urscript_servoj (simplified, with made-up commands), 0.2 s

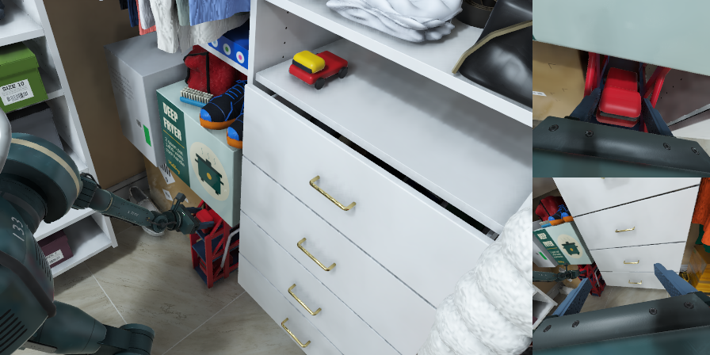R joints 3 25 -14 122 -107 53 -42, 425 -58 731, 43 86 -25, 89 -45 0, 110. L joints -16 37 -7 50 -93 -22 157, 293 642 375, 65 58 -49, 66 -75 -1, 71. Torso joints 181. Camera 481 -312 1508, 2 72 -69, 100 4 7
right: servoj([0.0443, 0.4441, -0.2517, 2.1232, -1.8592, 0.9223, -0.7289])
right: rq_move(0)
left: servoj([-0.2756, 0.6505, -0.1183, 0.8664, -1.6210, -0.3770, 2.7372])
left: rq_move(91)
set_torso([0.181])

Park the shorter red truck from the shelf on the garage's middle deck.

left: servoj([-0.2941, 0.6463, -0.1088, 0.8857, -1.6114, -0.3822, 2.7226])
left: rq_move(68)
